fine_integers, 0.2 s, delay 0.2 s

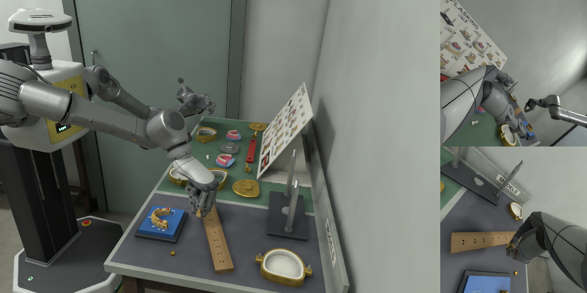R 753 -298 83, -4 -16 -99, 97 -25 1, 1, tips 17 38 134, 17 63 136, 7 48 68, -11 46 60. L 570 162 193, 3 -100 -2, -99 -2 -17, 104, tips 9 10 133, 25 -112 135, 7 -113 135, -11 -113 131. Camera 952 -894 587, -22 87 -45, 96 27 4
75308,-29846,8293,23947,18542,-1937,83,1658,3848,13394,1732,6269,13551,699,4833,6818,-1067,4626,6044,57026,16204,19337,11566,-13374,13433,10370,877,987,13310,2491,-11248,13484,652,-11252,13532,-1135,-11322,13129

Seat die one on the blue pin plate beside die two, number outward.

71007,-28267,8312,28592,11096,-2558,0,1729,4984,13048,1901,5199,13175,695,4826,6800,-1064,4624,6045,57037,16219,19322,11568,-13383,13440,10370,878,986,13311,2492,-11248,13484,652,-11251,13532,-1136,-11322,13129
